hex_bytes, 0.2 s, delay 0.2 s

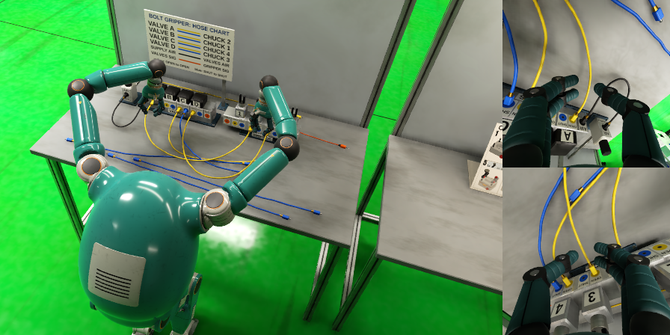R 138 1166 1322, -4 100 -5, -75 0 66, 23, tips 0 -20 145, 12 19 146, -12 19 147. L -345 1163 1399, -20 98 3, -95 -19 -25, 22, tips 0 20 145, 12 -19 146, -12 -19 146. Base. Camera 1293, 6 73 69, 100 -8 0

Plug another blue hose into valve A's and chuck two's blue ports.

8F67F87F18017E7958D208008008008008008008008008007B3A3085782783667AD1C800800800800800800800800800800800800
